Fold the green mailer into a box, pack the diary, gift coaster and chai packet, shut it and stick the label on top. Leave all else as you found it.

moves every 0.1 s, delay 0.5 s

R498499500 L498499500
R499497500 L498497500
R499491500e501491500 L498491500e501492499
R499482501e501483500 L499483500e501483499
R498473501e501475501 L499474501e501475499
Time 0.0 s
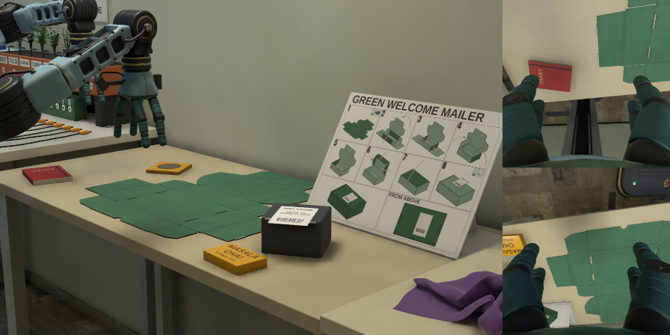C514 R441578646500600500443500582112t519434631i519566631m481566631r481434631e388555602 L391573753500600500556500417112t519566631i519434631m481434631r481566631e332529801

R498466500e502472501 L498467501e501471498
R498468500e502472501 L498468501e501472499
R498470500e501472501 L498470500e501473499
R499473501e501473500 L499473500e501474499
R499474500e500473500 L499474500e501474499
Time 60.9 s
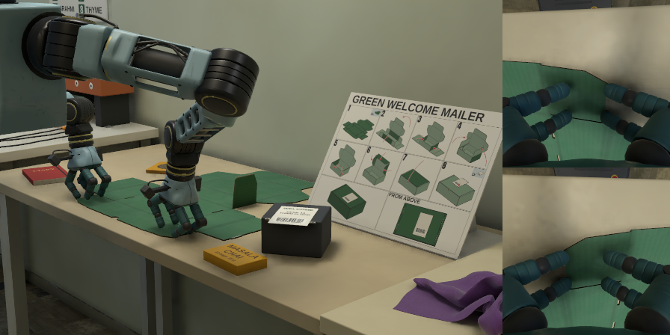C514 R457631647487598515435480574034t519475610i519525609m481525610r481475610e489542576 L399631713513598485436520574033t519525609i519476609m481476609r481525609e325546742

R494490506502500502500 L499490499498500499500t500500501r500502502
R496486503503500502500 L501487497498500498500
R496484502r500502499 L502484495t500498499r500499500
R495484502t500503498r500503498 L503483494499500498500r500498499
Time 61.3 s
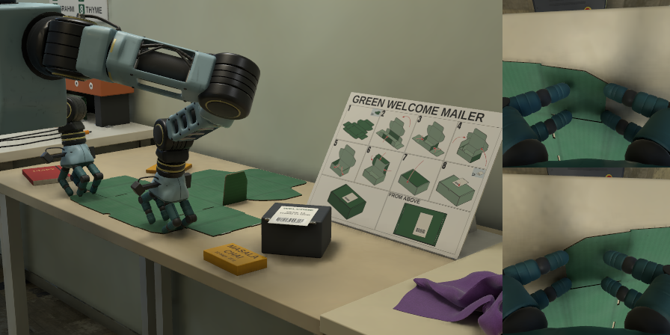C514 R451631654487598515435481574035t519474610i519525609m481525610r481475610e489545585 L393631720513598485436520574034t519525610i519476609m481476609r481525609e319543740

R493481505502500502500e502491502 L505480492498500498500t500497498
R491478509503500502500t500504498 L508478490497500498500t500496498r500497498
R488476513503500503500t500504498r500504498 L511477486497500498500t500496497r500496497
R486478515503500503500t500504498 L514478483496500497500t500495497
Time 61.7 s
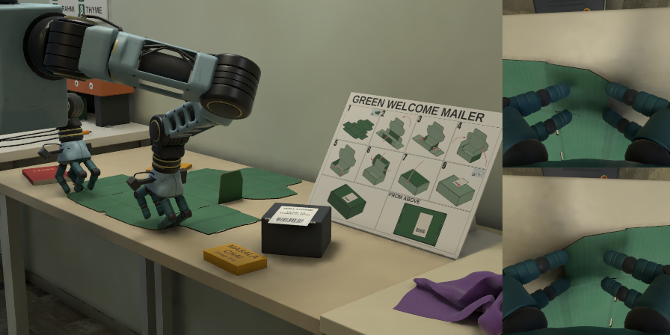C514 R449629657486598516436479574036t519473611i519525609m481525610r481473611e489545586 L392629722513598483436522574036t519528612i519476609m481476609r481528612e316541740

R484481517506500505500t500504498r500503498 L516481481494500495500t500496497r500496497
R483484518509500507500 L517484480491500493500t500497498
R483487519512500510500 L518487479489500490500
R483490519513500512500t500501501 L518490478487501488500r500500501
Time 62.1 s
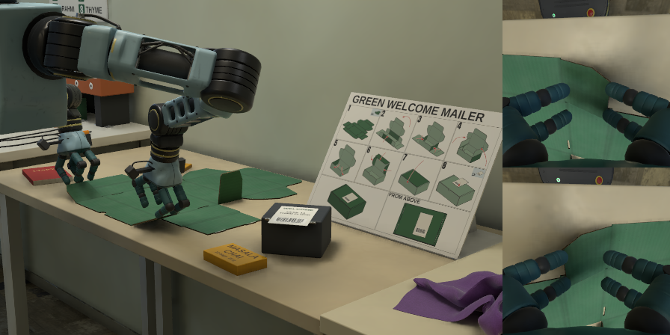C514 R447622658484597518436476573035t519474611i519525609m481525610r481474611e490542585 L393622720515597482436524573036t519527612i519476609m481476609r481528612e314539739

R482494520514500513500t500499501r500499502 L518494478486501487500t500500501
R482497520514500513500t500498502 L518498478485500487500t500501501r500501502
R482504520513500511500t500497502r500497503 L518505479486500488500t500503502r500502503
R482510519512500510500t500496503r500496503 L517511480488500490500r500504504e510508503
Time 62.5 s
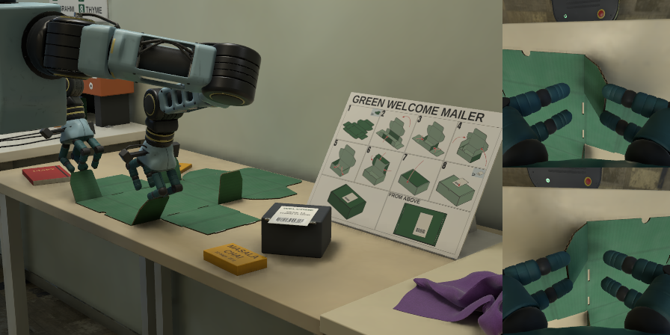C514 R443614663480595523437470572032t519477608i519525609m481525610r481477608e490540587 L397614715519595477437530571031t519523607i519476609m481476609r481523607e315538740

R483517518510500508500t500495503r500495504 L516517481491500492500t500506503r500505504e513510504
R485522516507500506500t500493503r500493504 L514522484493500494500r500507505e515512504
R488522513502500501500t500497501 L512521486498500498500t500502500r500504502
R489523509497500496500t500500499 L508523487504500503500
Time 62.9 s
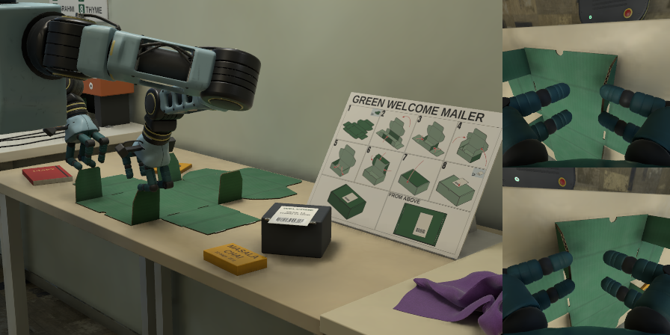C514 R436611671466586538443449565030t519479607i519525609m481525610r481479607e490544586 L404611707533586462443551565029t519521607i519476609m481476609r481521607e315539739

R492525505493500493500e495509529 L505525490509500507500
R496525504491500492500 L503525494510500508500
R499518501493500494500r500499500 L502518498507499506500r500501500
R500507500 L500507500
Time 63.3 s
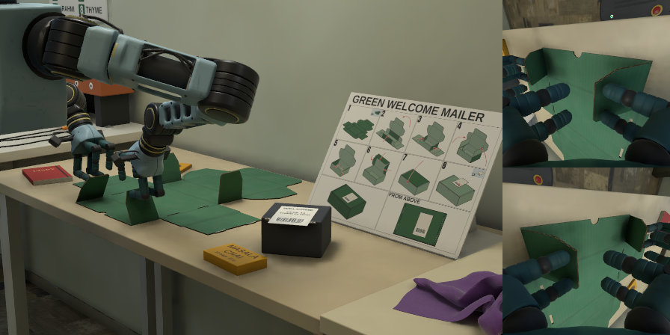C514 R431615677460579545448439560034t519475610i519525609m481525610r481475610e489548588 L409615701539579453448561560034t519525610i519476609m481476609r481525610e319542741

R501488497502501501500 L498488501499500499500
R503473494505500504500r500499500 L495472503496500496500
R507463490r500500499 L492463507496500496500
R509460488501500501500 L489460510499500498500r500500499
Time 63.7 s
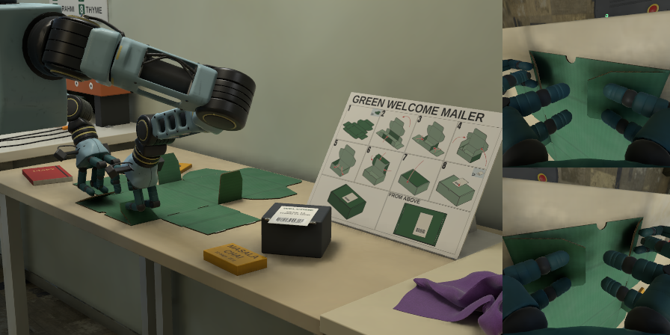C514 R428624680464584540444446563034t519475609i519525609m481525610r481474610e487552597 L412624698535584459445554564033t519525609i519476609m481476609r481526611e326546742

R511459487496500497500 L489459512503500503500
R515461487493500494500 L489461515507501506500r500499499
R530474488493500494500r500500501 L492473531507501507500
R549488489495500496500r500500501 L496488549
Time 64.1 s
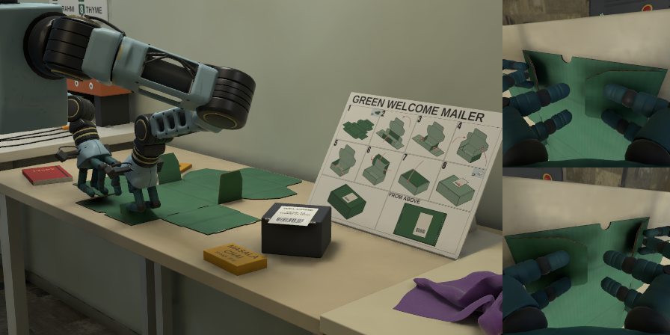C514 R429620679464584541444446563034t519475609i519525609m481525610r481474610e488550594 L411621699535584459444554563033t519525609i519476609m481476609r481526610e323544742

R563499489497500497500r500500501 L498499563503500503500
R568504488497500498500r500500499e499489473 L498504568502500502500
R567509486496500497500r500500499 L495508568504500503500
R565514483494500495500 L491514566506500505500
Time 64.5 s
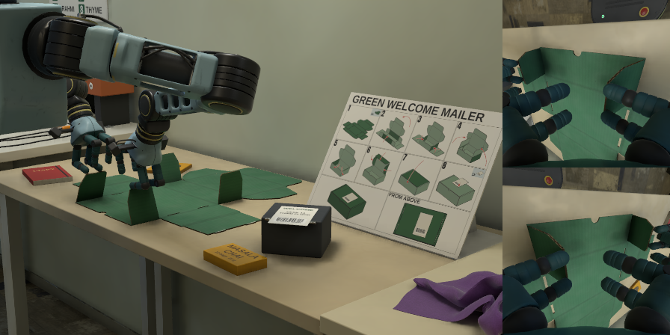C514 R433608675467586538443449565034t519475609i519525609m481525610r481475609e490544590 L408609703533586462443551565033t519525609i519476609m481476609r481525610e318539741

R561521478492500493500 L486521563509500507500
R558526475490500491500 L482526560511500509500e513502505
R555530472489500490500 L479530558512500510500
R551530473489500490500e500502501 L480529554511499509500
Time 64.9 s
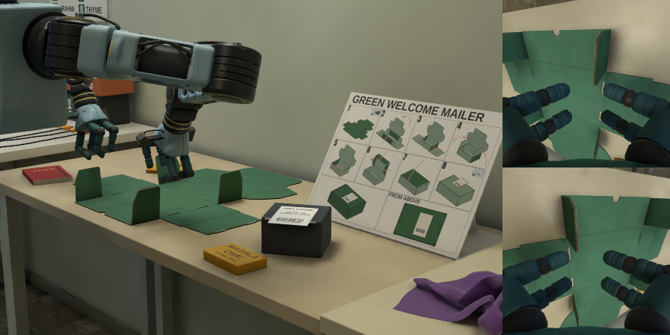C514 R451606671470589534441455567034t519475609i519525609m481525610r481475610e490539582 L407606722529589465441545567033t519525609i519476609m481476609r481525609e317537741

R536521480492500492500e501499504 L485521538509499507500
hold
R505503496 L497503505
hold
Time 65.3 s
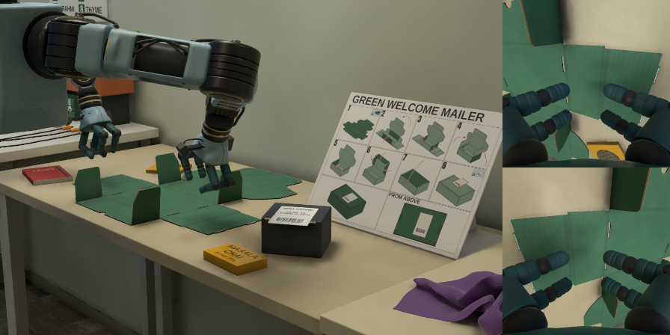C514 R473612665476593527438464570034t519475609i519525609m481525610r481475609e490538577 L403613744523593472439536570033t519525609i519476609m481476609r481525609e319537742

hold
hold
hold
L500500500
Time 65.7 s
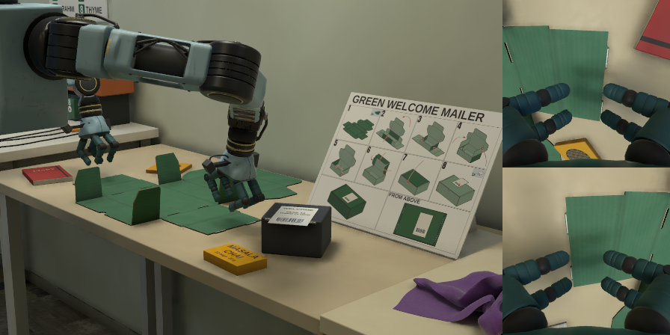C514 R487620657484597517436476573034t519475609i519525609m481525610r481475609e490538577 L397621759515597482436523573033t519525609i519476609m481476609r481525609e323539743

hold
hold
hold
R499510500 L500509500
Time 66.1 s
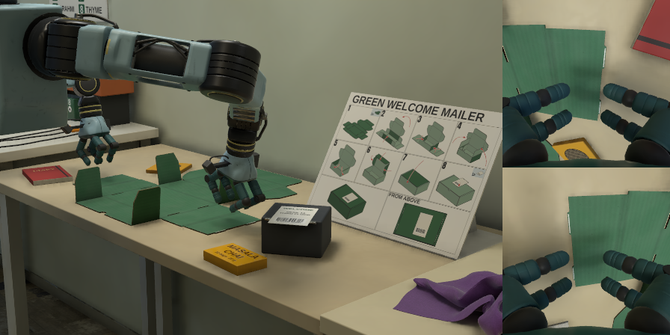C514 R487621657485597517436477573034t519475609i519525609m481525610r481475609e490538577 L397621759514597483436522573033t519525609i519476609m481476609r481525609e323539743

R499520500 L500518500500500499500
R499526499 L500524500
R499524499 L499524500
R499520499 L499520499
